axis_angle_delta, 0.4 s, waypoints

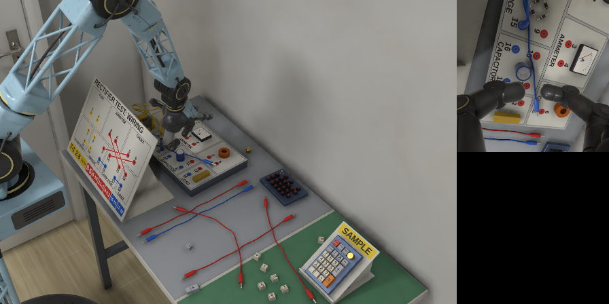R 644 30 122, 19 18 -97, 94 24 23, 19, tips 0 -22 158, 30 125 157, 0 20 160, -30 124 157. Base. Camera -204 -1207 1358, 49 58 -65, 76 -64 1

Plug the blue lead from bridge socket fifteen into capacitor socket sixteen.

position: 3.9 -5.1 -0.9; rotation: -0.96 -0.29 0.02 26.1; gripper: 1.9; thumb: 0.0 0.0 0.0; index: 0.0 -0.1 0.0; middle: 0.0 0.1 0.0; ring: 0.0 0.0 0.0
base: 0.0 0.0 0.0
